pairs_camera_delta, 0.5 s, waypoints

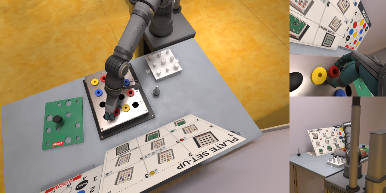R -124 64 616, 1 37 93, -43 84 -33, 43, tips 12 12 105, 18 68 106, 3 67 105. Base. Camera 660, -1 -37 -93

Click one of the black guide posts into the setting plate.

position x=+40 y=-11 z=-28 grip=+2 thumb thumb_x=+1 thumb_y=-1 thumb_z=+0 index index_x=+0 index_y=+0 index_z=+0 middle middle_x=+0 middle_y=+1 middle_z=+0 | base forward=+0 left=+0 turn_left=+0.0
